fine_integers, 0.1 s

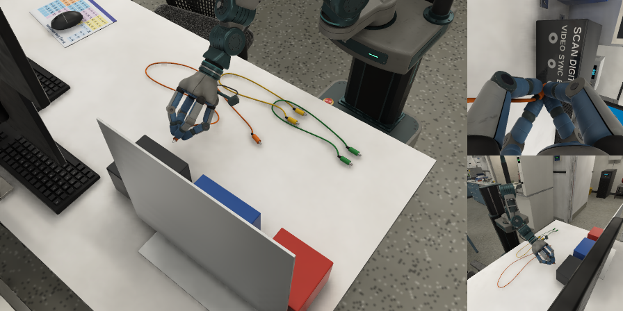R 780 -105 73, 82 8 -57, 47 -66 59, 7, tips 0 -18 156, 10 0 157, 0 8 157, -16 0 155. Camera 1213 536 994, -41 -42 -81, -68 73 -4
78012,-10530,7337,22812,10911,12491,734,0,-1828,15606,973,0,15741,0,805,15672,-1641,0,15539

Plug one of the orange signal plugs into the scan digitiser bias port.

79233,-12261,5281,22516,10130,12950,0,0,-228,14806,-1727,0,13941,0,-1594,13972,559,0,14239
